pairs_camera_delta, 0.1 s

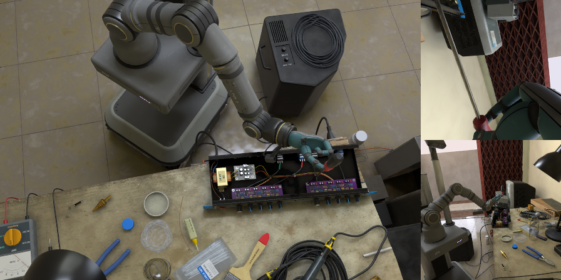R 278 58 927, 26 64 -72, 96 -26 11, 7, tips 13 24 104, 13 50 106, 6 38 53. Camera 1806, 0 -30 -95

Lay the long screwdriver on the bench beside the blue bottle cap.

position x=+1 y=+0 z=+1 rotation rx=+0.0 ry=+2.4 rz=+7.7 grip=-7 thumb thumb_x=+1 thumb_y=+8 thumb_z=-2 index index_x=+2 index_y=-9 index_z=-3 middle middle_x=+0 middle_y=+0 middle_z=+0
